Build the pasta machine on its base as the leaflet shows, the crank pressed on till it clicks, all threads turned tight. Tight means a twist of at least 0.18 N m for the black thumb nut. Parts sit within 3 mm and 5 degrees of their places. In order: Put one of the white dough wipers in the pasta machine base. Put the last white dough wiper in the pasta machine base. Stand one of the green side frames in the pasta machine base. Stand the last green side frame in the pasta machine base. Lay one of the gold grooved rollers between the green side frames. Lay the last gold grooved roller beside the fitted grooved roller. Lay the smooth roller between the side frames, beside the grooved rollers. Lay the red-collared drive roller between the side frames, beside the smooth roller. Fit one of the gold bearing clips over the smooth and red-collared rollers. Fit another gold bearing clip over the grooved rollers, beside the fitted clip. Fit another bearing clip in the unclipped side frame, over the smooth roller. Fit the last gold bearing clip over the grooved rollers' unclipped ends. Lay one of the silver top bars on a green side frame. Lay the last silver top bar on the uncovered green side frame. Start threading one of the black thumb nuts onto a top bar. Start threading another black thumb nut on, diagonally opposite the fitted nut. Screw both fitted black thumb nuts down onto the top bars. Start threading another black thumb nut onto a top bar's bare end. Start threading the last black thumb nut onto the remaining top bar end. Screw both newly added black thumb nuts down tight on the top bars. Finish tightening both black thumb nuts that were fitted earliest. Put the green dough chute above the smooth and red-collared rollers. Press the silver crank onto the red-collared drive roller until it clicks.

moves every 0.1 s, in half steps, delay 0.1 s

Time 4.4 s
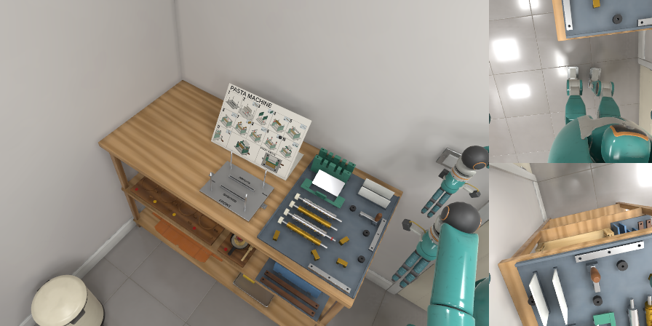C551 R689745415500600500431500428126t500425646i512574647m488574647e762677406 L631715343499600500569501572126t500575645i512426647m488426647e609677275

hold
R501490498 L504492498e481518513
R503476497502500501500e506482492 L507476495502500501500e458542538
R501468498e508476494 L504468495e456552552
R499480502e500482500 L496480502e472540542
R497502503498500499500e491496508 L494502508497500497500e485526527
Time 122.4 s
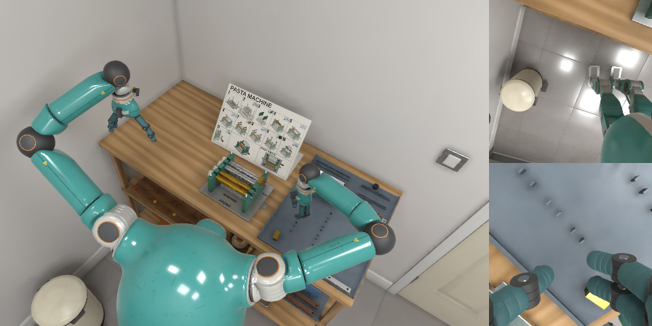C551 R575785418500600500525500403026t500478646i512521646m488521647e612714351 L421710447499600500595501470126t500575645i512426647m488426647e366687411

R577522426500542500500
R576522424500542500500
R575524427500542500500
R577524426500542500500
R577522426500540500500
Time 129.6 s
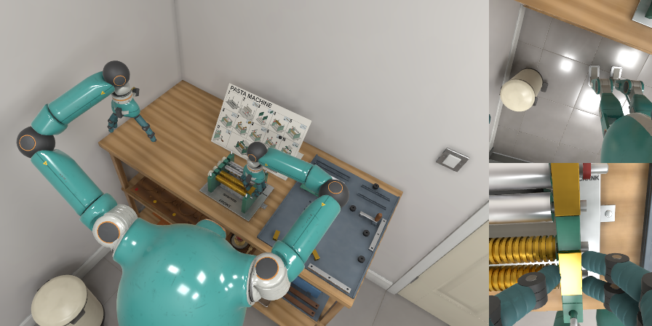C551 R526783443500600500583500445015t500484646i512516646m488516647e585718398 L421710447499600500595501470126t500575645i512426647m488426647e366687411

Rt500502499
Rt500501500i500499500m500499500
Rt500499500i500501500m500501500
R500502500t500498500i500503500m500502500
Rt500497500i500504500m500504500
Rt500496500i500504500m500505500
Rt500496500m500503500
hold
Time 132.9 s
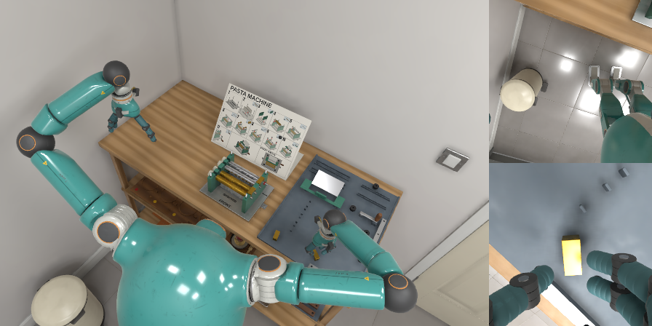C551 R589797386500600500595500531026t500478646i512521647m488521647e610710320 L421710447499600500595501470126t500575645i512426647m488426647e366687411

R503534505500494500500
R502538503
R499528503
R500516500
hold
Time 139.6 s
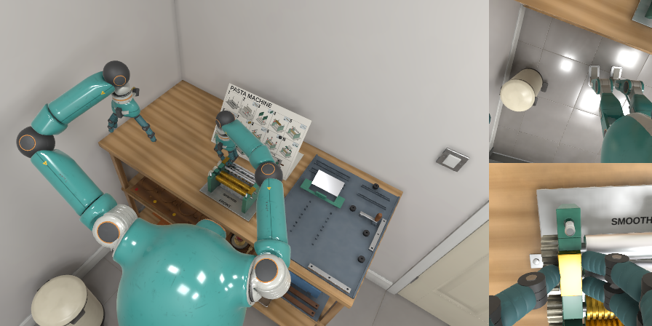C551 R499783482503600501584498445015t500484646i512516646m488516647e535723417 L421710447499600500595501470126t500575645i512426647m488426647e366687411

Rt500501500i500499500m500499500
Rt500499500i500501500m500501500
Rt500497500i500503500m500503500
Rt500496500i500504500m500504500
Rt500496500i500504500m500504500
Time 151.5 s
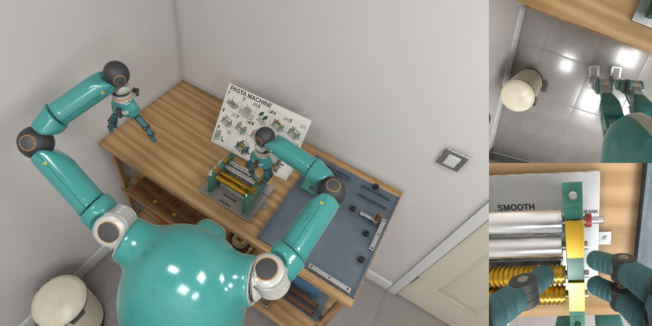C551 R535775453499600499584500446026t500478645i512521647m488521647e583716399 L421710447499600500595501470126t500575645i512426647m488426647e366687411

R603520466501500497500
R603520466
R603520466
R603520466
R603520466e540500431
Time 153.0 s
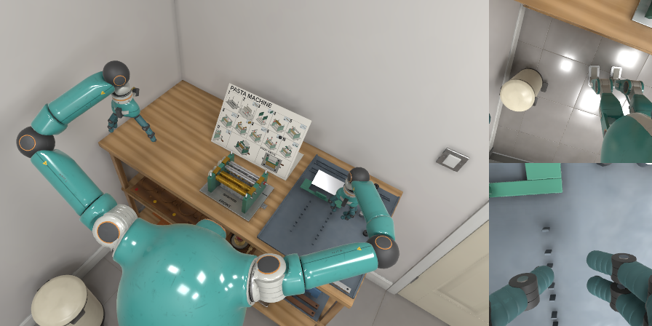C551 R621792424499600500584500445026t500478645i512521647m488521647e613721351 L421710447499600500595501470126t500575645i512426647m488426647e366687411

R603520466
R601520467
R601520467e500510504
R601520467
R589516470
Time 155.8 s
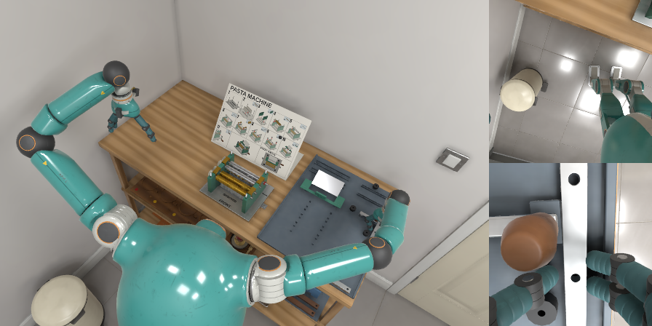C551 R655806415500600500583500445020t500483645i512520647m488520646e613731356 L421710447499600500595501470126t500575645i512426647m488426647e366687411

Rt500504500i500499500
Rt500504500
Rt500504500
Rt500502500
Rt500503498i500496499m500496499
Rt500508496i500492497m500492498
Rt500511495i500489497m500489497
Rt500511495m500491497
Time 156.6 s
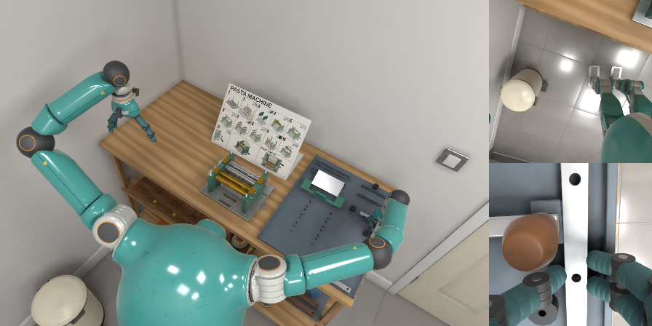C551 R655807415500600500583500445014t500489645i512520646m488519646e613731356 L421710447499600500595501470126t500575645i512426647m488426647e366687411

R498486501i500490497
R498458501
R498424501
R497402499
R493394500
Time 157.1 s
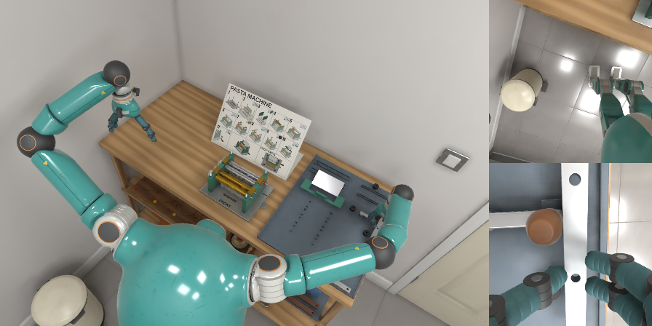C551 R655796415500600500584500445013t500489645i512519646m488519646e613727354 L421710447499600500595501470126t500575645i512426647m488426647e366687411

R481396504
R461408512
R438424517
R417448522
R406470526e498480492
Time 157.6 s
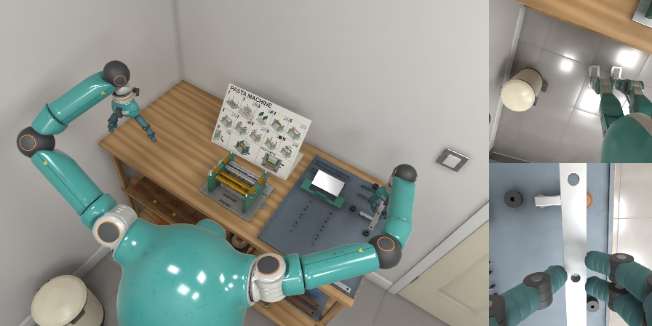C551 R642771419500600500584500445013t500489645i512519646m488519646e612716350 L421710447499600500595501470126t500575645i512426647m488426647e366687411

R401488529e497482502
R400498528
R396502530
R398500529
R398500529
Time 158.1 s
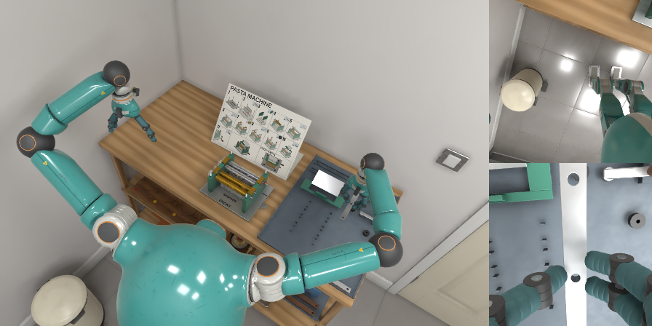C551 R615770426500600500583500445013t500489645i512519646m488519646e611713351 L421710447499600500595501470126t500575645i512426647m488426647e366687411

R398500529
R396502530
R398502529
R396502530498500501500e483496550
R396500530e479496557
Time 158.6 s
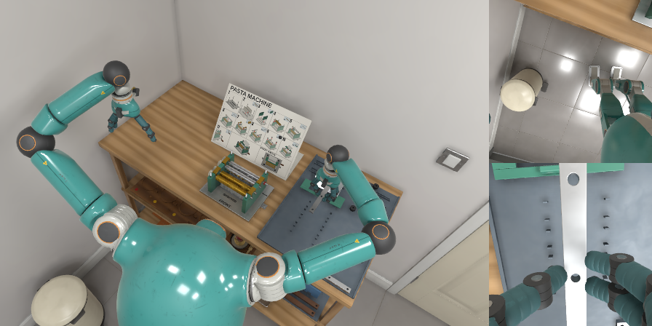C551 R590770433500600500583500445013t500489645i512519646m488519646e609714360 L421710447499600500595501470126t500575645i512426647m488426647e366687411

R396500530e475496559
R398500529
R400502528
R398500529
R397502527
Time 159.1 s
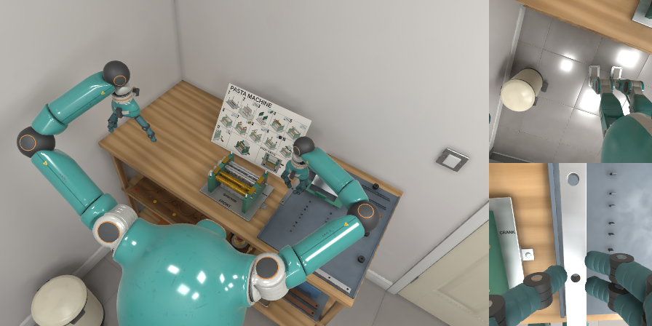C551 R560771442500600499583499445013t500489645i512519646m488519646e600713379 L421710447499600500595501470126t500575645i512426647m488426647e366687411

R397500527
R406500526e449496559
R420500522e453494550
R444500515
R475502506
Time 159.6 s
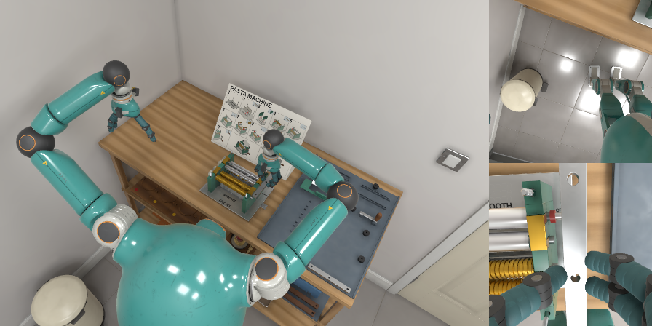C551 R538771448500600499584499445013t500489645i512519646m488519646e590713392 L421710447499600500595501470126t500575645i512426647m488426647e366687411

hold
hold
hold
R481502511501498502500
R466504521501496502500
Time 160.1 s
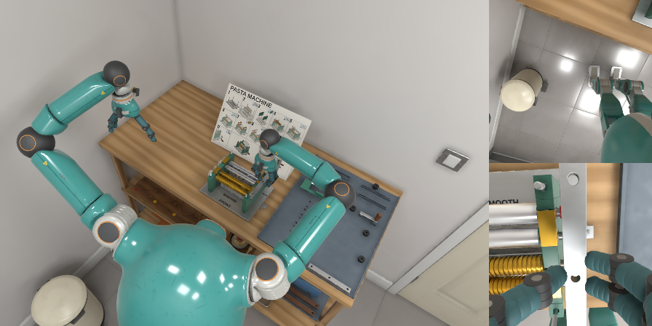C551 R536771448500600499583500445013t500489645i512519646m488519646e588713394 L421710447499600500595501470126t500575645i512426647m488426647e366687411

R471508518
R486512508503498501500
R496516500
R500514500
R500508500
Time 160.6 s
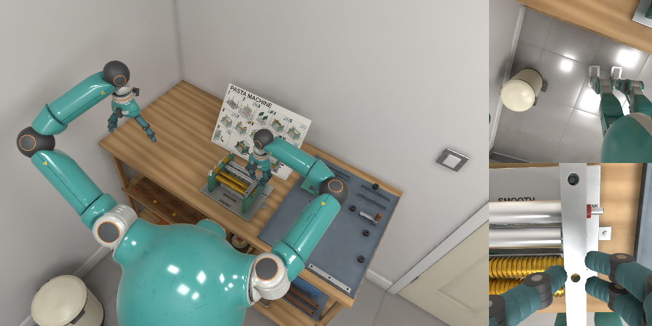C551 R531774451499600501585501447013t500489645i512519646m488519646e584715398 L421710447499600500595501470126t500575645i512426647m488426647e366687411

hold
hold
hold
R500512500
R500522500
R499520498
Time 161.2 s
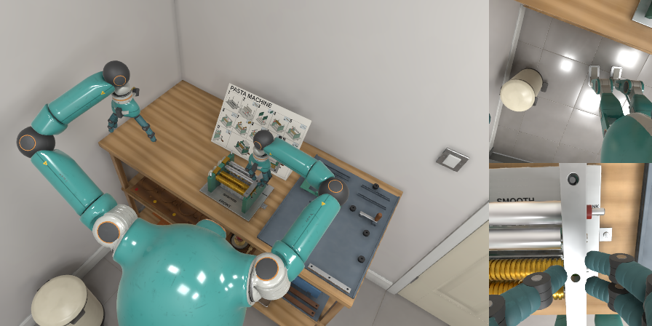C551 R531777451499600501585501447013t500489645i512519646m488519646e584717398 L421710447499600500595501470126t500575645i512426647m488426647e366687411

R499508498
R499502498
R502500499
R503500501
R503500501
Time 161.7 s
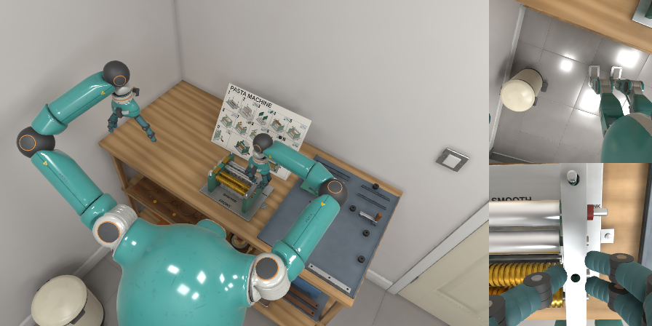C551 R531779451499600501585501447013t500489645i512519646m488519646e585717398 L421710447499600500595501470126t500575645i512426647m488426647e366687411

R501502502
hold
R498502501
hold
hold
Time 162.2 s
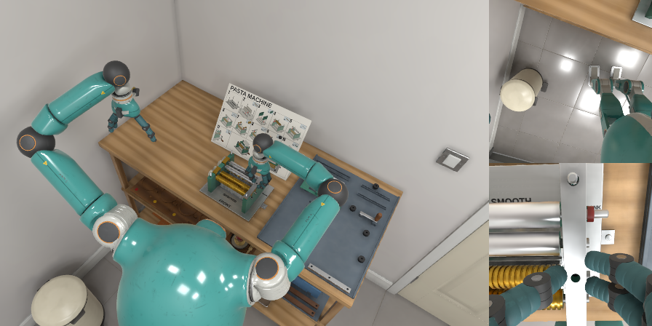C551 R531780451499600501585501447013t500489645i512519646m488519646e585718398 L421710447499600500595501470126t500575645i512426647m488426647e366687411

R501500497
hold
R503502498
hold
R503502498
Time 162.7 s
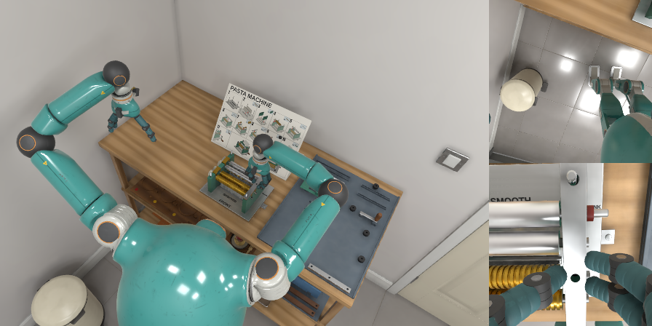C551 R531780451499600501585501447013t500488645i512519646m488518646e585718398 L420710447499600500595501470126t500575645i512426647m488426647e366687411

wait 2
R502502499t500509497i500493498m500494499
Rt500503499i500498500m500498500
Rt500499500i500501500m500501500
Rt500498500i500502500m500502500
Rt500497500i500504500m500504500
hold
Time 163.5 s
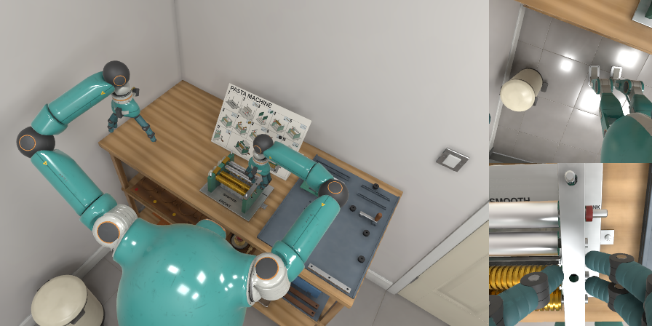C551 R531780451499600501585501447017t500486645i512520646m488519646e585718398 L421710447499600500595501470126t500575645i512426647m488426647e366687411

Rt500498499i500501500m500501500
Ri500498500m500498500
R500494500t500495500
R500468500i500499500m500499500
R506442494500498500500
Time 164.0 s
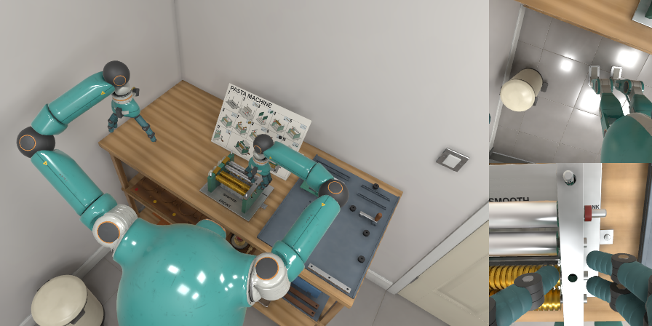C551 R531779451499600501585501447022t500481645i512521646m488520646e585718398 L421710447499600500595501470126t500575645i512426647m488426647e366687411

R535454472500484500500m500501500
R564486447499468498500t500499500
R580512435499460498500
R582524432500456500500e567502418
R582528432500456500500
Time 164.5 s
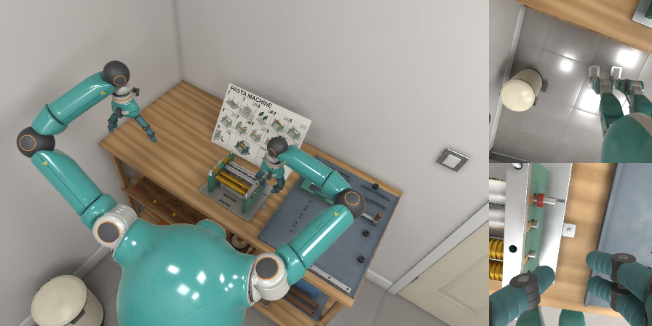C551 R545774440500600501595501468025t500478645i512521646m488521646e595715387 L421710447499600500595501470126t500575645i512426647m488426647e366687411

R581528430499458498500
R579530426499458498500
R578530425499456498500
R575528422500456500500
R571528420498456501500
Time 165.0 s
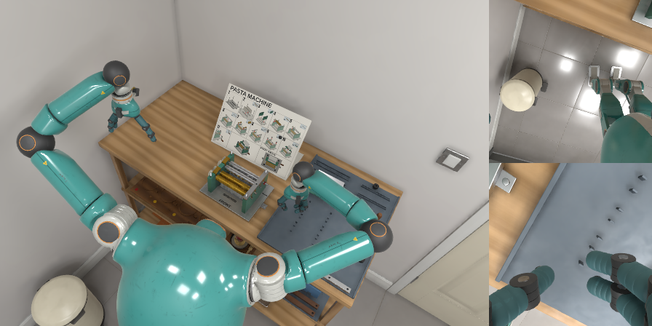C551 R566782420500600501600500508025t500478645i512521646m488521646e609716362 L421710447499600500595501470126t500575645i512426647m488426647e366687411

R566528416499456498500
R564530412499456498500
R560530410499456498500
R557530409499456498500
R554528407500456500500
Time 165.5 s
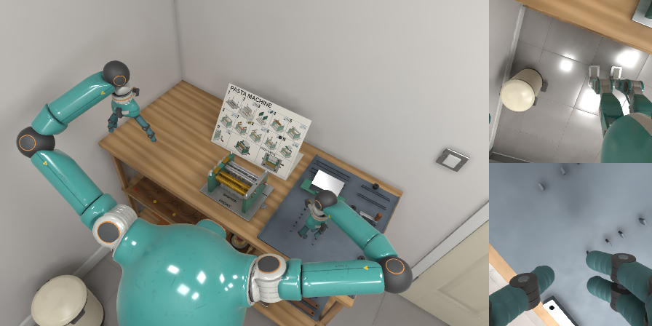C551 R585790394500600500587500550025t500478645i512521646m488521646e612712327 L421710447499600500595501470126t500575645i512426647m488426647e366687411

R550528405500456500500
R549528403499458498500
R548528406499458498500e460470419
R542524419499462498500e462478434
R535518434500468500500
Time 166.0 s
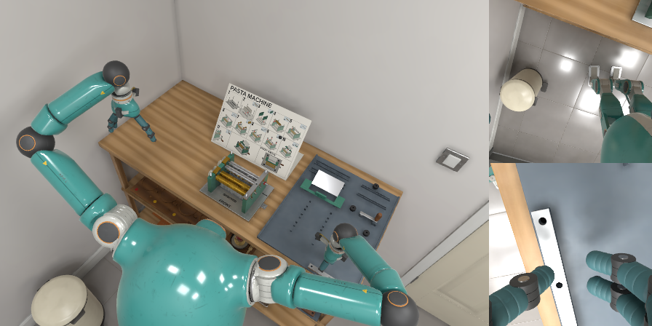C551 R597797371500600500564500576025t500478645i512521646m488521646e604704307 L421710447499600500595501470126t500575645i512426647m488426647e366687411

R521512462498482501500
R509502488
hold
hold
hold
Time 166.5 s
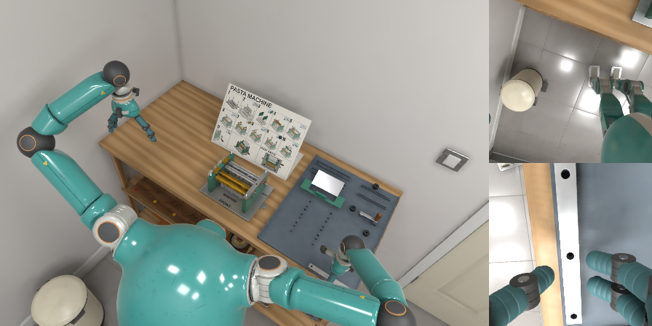C551 R600799365500600500556500583025t500478645i512521646m488521646e600701300 L421710447499600500595501470126t500575645i512426647m488426647e366687411

hold
R497520502500498500500
R494538506
R496542505
R498532501
R500516500
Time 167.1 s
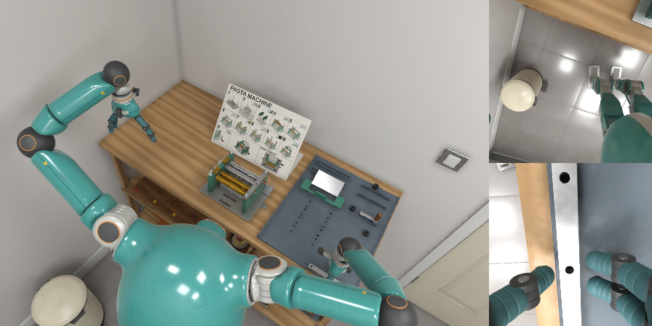C551 R600806365500600500555500584025t500478645i512521646m488521646e603703305 L421710448499600500595501470126t500575645i512426647m488426647e366687411

R500504500
R499504498i500501501m500501501
hold
Rt500503500i500498501m500498501
Rt500504501i500496501m500496501
Rt500504500
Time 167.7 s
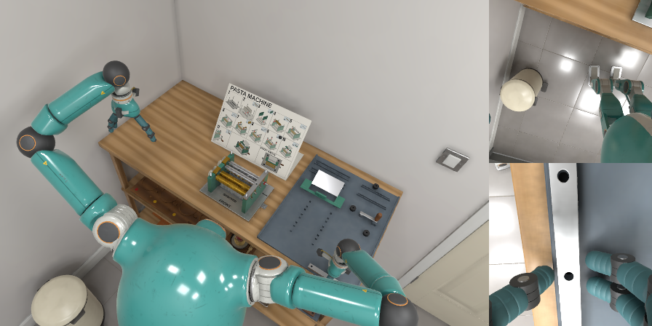C551 R600806365500600500555500584024t500479645i512520646m488520646e603703305 L421710447499600500595501470126t500575645i512426647m488426647e366687411

Rt500505500i500495500m500495500
Rt500499500i500494500m500494500
hold
Rt500498500i500499500m500498500
Rt500507498i500497499m500497499
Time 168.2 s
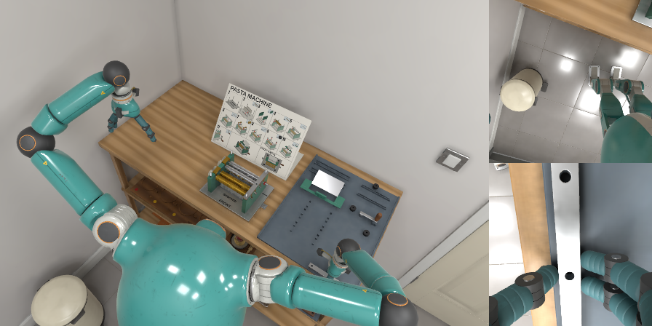C551 R600806366500600501555499584017t500481646i512515647m488515647e603703305 L421710448499600500595501470126t500575645i512426647m488426647e366687411

Rt500512496i500494497m500494497
Rt500515494i500490496m500491496
R499500498t500513495
R496476505498502501500m500491497
R491450517500506500500
R475444548500516500500
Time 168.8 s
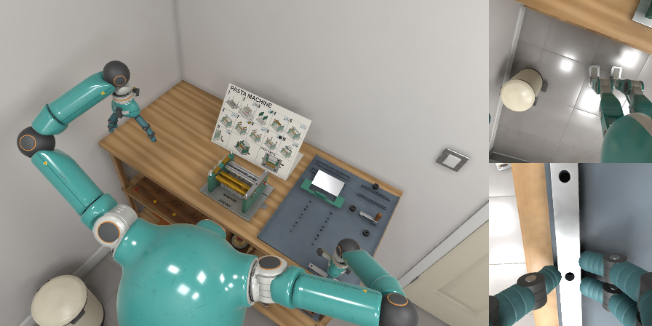C551 R599805366500600500555500583013t500484645i512514646m488514646e603703305 L421710447499600500595501470126t500575645i512426647m488426647e366687411

R461454575500526500500
R456464590500530500500
R456466594500530500500
R454468593500530500500
R454466593500530500500
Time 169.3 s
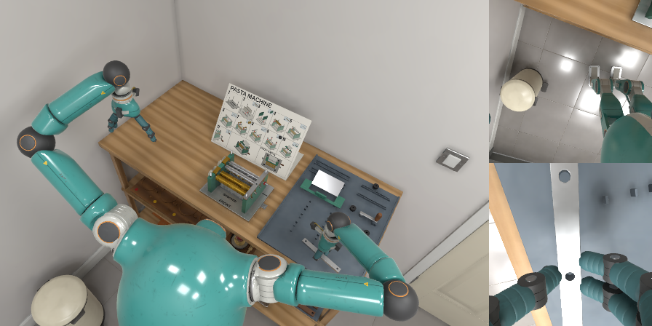C551 R590793385500600500572500569013t500484645i512514646m488514646e609708317 L421710448499600500595501470126t500575645i512426647m488426647e366687411

R453466592500532500500e515526603
R452466590501532502500e507516601
R449466589501530502500e498510602
R447468586500530500500
R443466583500532500500
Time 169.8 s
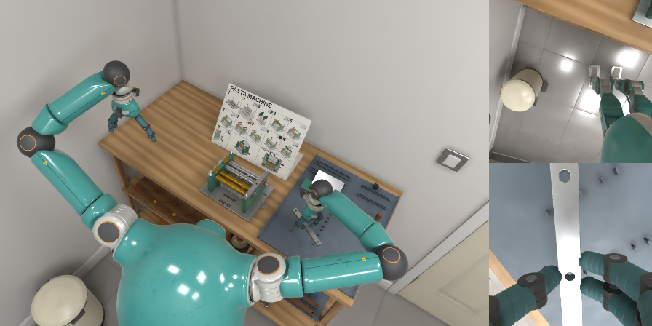C551 R576783411500600500590500544013t500484645i512514646m488514646e612715350 L421710447499600500595501470126t500575645i512426647m488426647e366687411

R439468581500532500500
R435466579500532500500
R432464576500532500500
R428464571502532499500
R426466568502530499500e447486583
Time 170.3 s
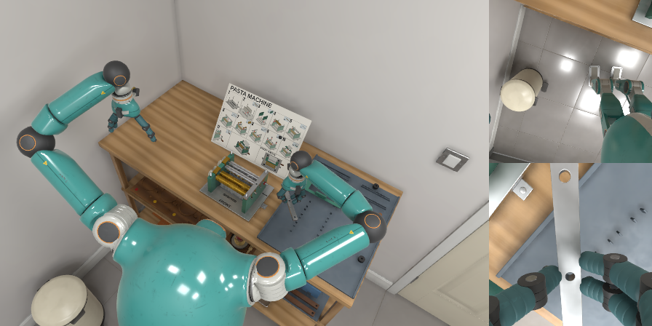C551 R561775431500600499598500518013t500484645i512514646m488514646e605716372 L421710447499600500595501470126t500575645i512426647m488426647e366687411

R423466565501530502500e443482576
R419466563501532502500
R416466558500532500500
R415466553500530500500
R413466553502530499500
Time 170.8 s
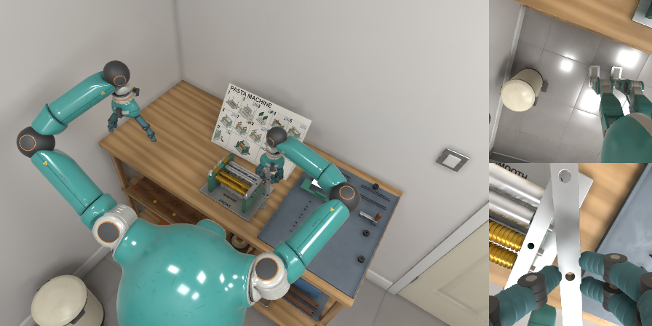C551 R540766448500600499599500489013t500484645i512514646m488514646e589712393 L421710447499600500595501470126t500575645i512426647m488426647e366687411

R412466551502530499500
R411468549500530500500
R411468549501530502500
R409474550501530502500
R411488549500530500500
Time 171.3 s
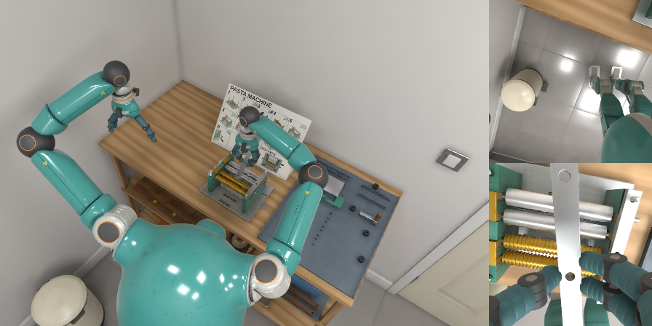C551 R513757463500600499591499459013t500484645i512514646m488514646e560707410 L421710447499600500595501470126t500575645i512426647m488426647e366687411

R429524541502524499500
R450558530502518499500
R475574517
R494568506
R500540500
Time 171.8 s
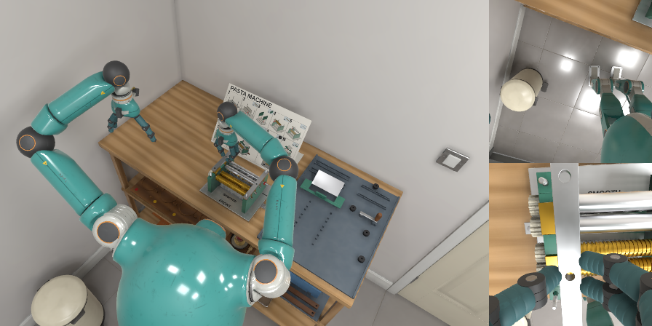C551 R499768472501600499583499445013t500484645i512514646m488514646e547714415 L421710448499600500595501470126t500575645i512426647m488426647e366687411

R499512498
hold
hold
R486502511
R473504521
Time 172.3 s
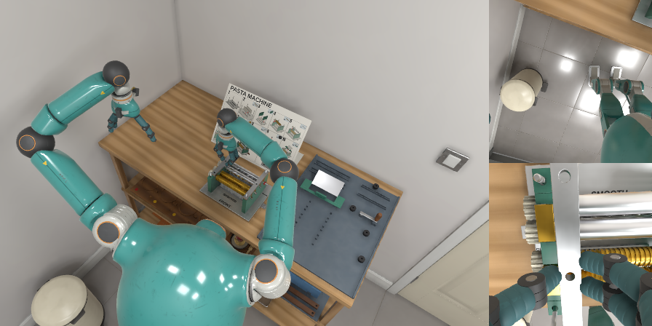C551 R499772471501600499584499445013t500484645i512514646m488514646e547715415 L421710447499600500595501470126t500575645i512426647m488426647e366687411

R475508517
R489510509
R499512503
R502512499
R500508500
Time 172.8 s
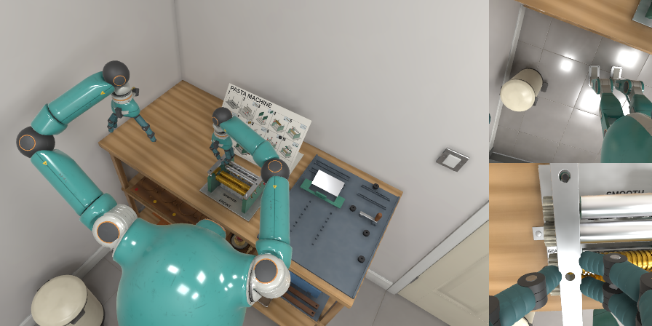C551 R495774475500600499584499445013t500484645i512514646m488514646e540718416 L421710447499600500595501470126t500575645i512426647m488426647e366687411

hold
hold
hold
R500512500
R499522498
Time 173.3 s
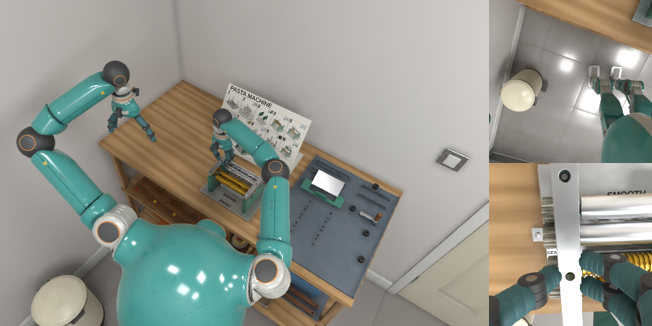C551 R495775475500600499584499445013t500484645i512514646m488514646e540718416 L421710447499600500595501470126t500575645i512426647m488426647e366687411

R499520498
R499508498
R501502497
hold
R502500499
